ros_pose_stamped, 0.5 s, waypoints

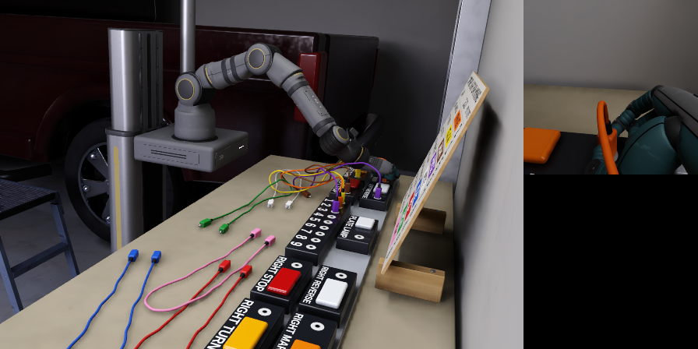R 676 17 44, 20 69 -70, 97 -24 5, 4, tips 18 27 90, 15 49 91, 6 38 53. Base. Camera 775 -1322 432, -32 90 -29, 93 36 6
pose: {position: {x: 0.6764, y: 0.0165, z: 0.0437}, orientation: {x: -0.718, y: -0.577, z: -0.319, w: 0.222}}
gripper: {position: 0.0042}
thumb: {thumb_x: 0.0175, thumb_y: 0.0266, thumb_z: 0.0901}
index: {index_x: 0.0153, index_y: 0.0487, index_z: 0.0911}
middle: {middle_x: 0.0055, middle_y: 0.0380, middle_z: 0.0528}
base: {forward: 0.0000, left: 0.0000, turn_left: 0.000}

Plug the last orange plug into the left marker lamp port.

pose: {position: {x: 0.6762, y: 0.0166, z: 0.0452}, orientation: {x: -0.720, y: -0.576, z: -0.315, w: 0.224}}
gripper: {position: 0.0056}
thumb: {thumb_x: 0.0177, thumb_y: 0.0250, thumb_z: 0.0899}
index: {index_x: 0.0152, index_y: 0.0502, index_z: 0.0911}
middle: {middle_x: 0.0056, middle_y: 0.0380, middle_z: 0.0529}
base: {forward: -0.0001, left: 0.0002, turn_left: 0.000}
